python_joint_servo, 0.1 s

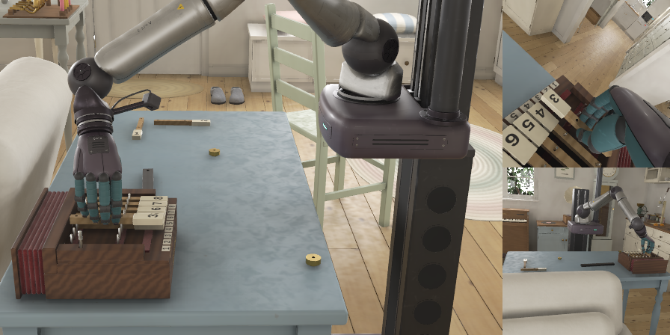R joints -38 60 -25 67 -110 -67 68, 550 359 893, -3 4 -100, -20 98 5, 7, tips 15 36 124, 20 59 125, 4 57 125, -12 53 122, -28 55 110. Torso joints 694. Base. Camera 374 1519 1431, -5 -93 -36, -100 4 2
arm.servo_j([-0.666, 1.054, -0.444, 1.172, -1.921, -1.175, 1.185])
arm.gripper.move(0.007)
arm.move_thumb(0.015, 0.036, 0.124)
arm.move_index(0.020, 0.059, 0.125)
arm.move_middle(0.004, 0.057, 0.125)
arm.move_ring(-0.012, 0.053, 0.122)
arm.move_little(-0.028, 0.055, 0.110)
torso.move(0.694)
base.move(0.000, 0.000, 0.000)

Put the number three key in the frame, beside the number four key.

arm.servo_j([-0.662, 1.069, -0.440, 1.169, -1.915, -1.167, 1.175])
arm.gripper.move(0.000)
arm.move_thumb(0.015, 0.052, 0.119)
arm.move_index(0.020, 0.048, 0.122)
arm.move_middle(0.004, 0.053, 0.123)
arm.move_ring(-0.012, 0.051, 0.121)
